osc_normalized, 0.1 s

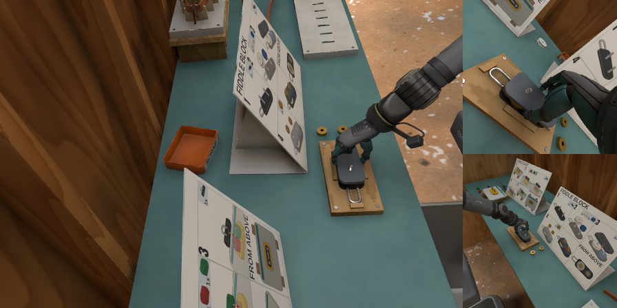R 493 81 49, 0 0 -100, 100 0 0, 31, tips 13 10 105, 13 70 105, 5 37 60. Base. Camera 675 615 724, 10 -65 -76, -99 -1 -12

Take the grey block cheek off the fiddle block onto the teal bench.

[0.000, -0.001, 0.025, 0.000, 0.000, 0.000, 0.61, 0.000, 0.017, -0.006, -0.001, -0.017, -0.007, 0.000, 0.000, -0.008, 0.000, 0.000, 0.000]
